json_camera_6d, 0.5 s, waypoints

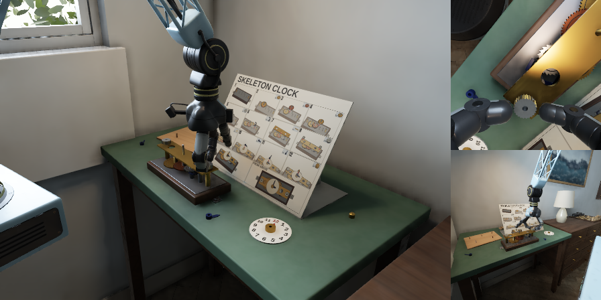R -47 36 918, -1 92 40, 20 -39 90, 29, tips 0 -27 158, 30 125 157, 0 25 160, -30 124 157. Base. Camera 494, 0 -92 -40
{"arm": {"position": [-0.047, 0.036, 0.918], "rotation": [-0.979, -0.087, 0.183, 0.203, -0.392, 0.897], "gripper": 0.029, "thumb": [0.000, -0.027, 0.158], "index": [0.030, 0.125, 0.157], "middle": [0.000, 0.025, 0.160], "ring": [-0.030, 0.124, 0.157]}, "base": [0.000, 0.000, 0.000]}

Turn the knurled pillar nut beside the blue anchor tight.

{"arm": {"position": [-0.047, 0.036, 0.918], "rotation": [-0.979, -0.089, 0.186, 0.206, -0.392, 0.897], "gripper": 0.016, "thumb": [0.000, -0.022, 0.158], "index": [0.030, 0.124, 0.157], "middle": [0.000, 0.017, 0.158], "ring": [-0.030, 0.123, 0.158]}, "base": [0.000, 0.000, 0.000]}
